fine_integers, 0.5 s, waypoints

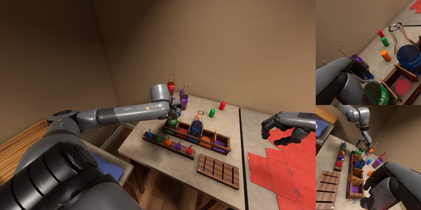R 556 -108 243, 1 6 -100, 26 96 6, 16, tips 17 31 124, 25 64 125, 6 63 125, -13 40 67. L 548 277 131, 4 1 -100, -100 -1 -4, 64, tips 17 -6 124, 27 -87 125, 6 -87 125, -13 -40 66. Base. Head 38 40. Camera 117 52 601, 60 47 -64, 61 -79 0
55558,-10782,24279,-4045,-31123,-966,1609,1705,3061,12386,2500,6352,12502,560,6288,12458,-1309,4005,6658,54768,27682,13121,-22056,21854,-302,6430,1686,-610,12375,2720,-8663,12450,560,-8717,12479,-1311,-4017,6637,0,0,0,6603,6985

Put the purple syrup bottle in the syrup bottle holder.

55552,-10780,24292,-4044,-31124,-966,1664,1715,3062,12388,2530,6270,12503,560,6283,12457,-1313,4004,6668,55700,27847,22724,-22037,21843,-317,6430,1728,-600,12379,2755,-8681,12451,560,-8804,12481,-1326,-4016,6648,0,0,0,6603,6985
